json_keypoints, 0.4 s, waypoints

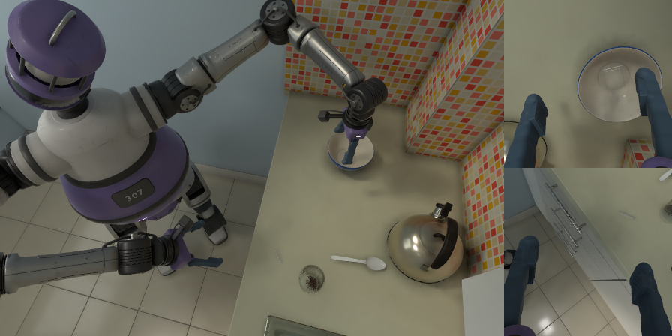R 425 121 142, 3 67 -74, 100 -4 0, 100. L 384 598 163, -3 -6 -100, -89 46 0, 97. Camera 703 144 952, -44 21 -87, 51 86 -6
{"right": {"points": [422.4, 40.7, 231.2, 365.7, 123.3, 142.1, 485.2, 118.5, 141.9]}, "left": {"points": [388.0, 604.4, 283.2, 332.3, 624.2, 163.6, 436.1, 571.1, 163.4]}}

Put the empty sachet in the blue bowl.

{"right": {"points": [423.0, 40.8, 231.4, 365.8, 123.0, 142.1, 485.7, 118.5, 141.9]}, "left": {"points": [394.6, 579.4, 305.8, 338.1, 598.1, 185.6, 444.8, 543.1, 186.8]}}
